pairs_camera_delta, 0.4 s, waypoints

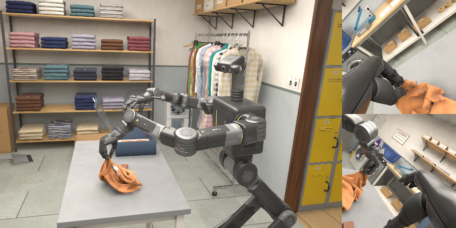R -218 10 1612, -37 90 -23, -47 -40 -79, 96, tips 15 -12 123, 21 106 124, 4 106 125, -13 107 122, -28 104 102. L -304 200 1362, -11 96 25, 96 4 28, 0, tips 14 -36 125, 22 -50 126, 4 -51 126, -12 -47 122, -27 -49 110. Base. Camera 713, 4 -97 -26

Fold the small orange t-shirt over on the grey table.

R: position x=+0 y=+1 z=+0 rotation rx=+0.1 ry=+0.0 rz=+0.0 thumb thumb_x=+0 thumb_y=+0 thumb_z=+0 ring ring_x=+0 ring_y=+0 ring_z=+0 | L: position x=+15 y=-44 z=-21 rotation rx=+0.0 ry=+0.3 rz=+0.4 thumb thumb_x=+7 thumb_y=-46 thumb_z=-27 index index_x=-4 index_y=+26 index_z=-13 middle middle_x=+1 middle_y=+14 middle_z=-8 ring ring_x=+0 ring_y=-1 ring_z=+0 little little_x=+0 little_y=-1 little_z=+0 | base forward=+0 left=-1 turn_left=+0.0
